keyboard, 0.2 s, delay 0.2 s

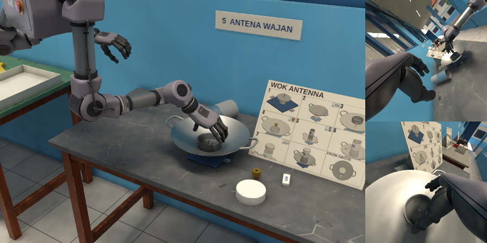R 88 749 1268, 9 95 29, 94 1 -34, 96, tips 15 -12 123, 26 104 125, 5 106 126, -16 105 122, -40 102 103. L -279 573 1610, 54 84 -5, -73 50 46, 49, tips 15 -15 124, 23 -79 125, 5 -79 125, -14 -79 122, -35 -80 109. Base. Camera 1642, -1 49 87, 100 2 0

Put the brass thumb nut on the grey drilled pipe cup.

R> d28 r14 s26 k3 q6 x21 thumb 0 8 -1 index -1 -7 -1 middle 0 -7 -1 ring 0 -7 0 little 1 -3 2
